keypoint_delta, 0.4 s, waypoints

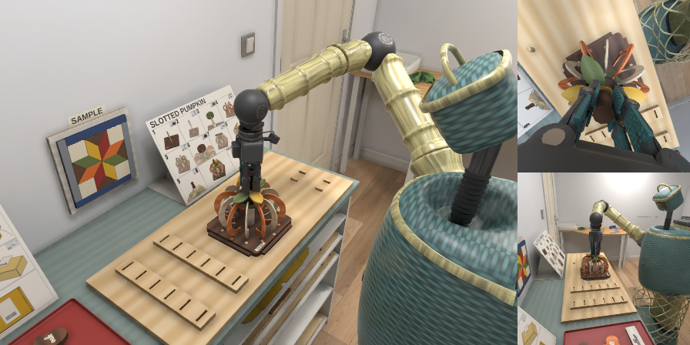R -14 623 907, 0 100 1, 19 1 -98, 23. Camera 803, 1 54 84, 100 -2 0

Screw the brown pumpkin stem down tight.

R500502500521500473479499526
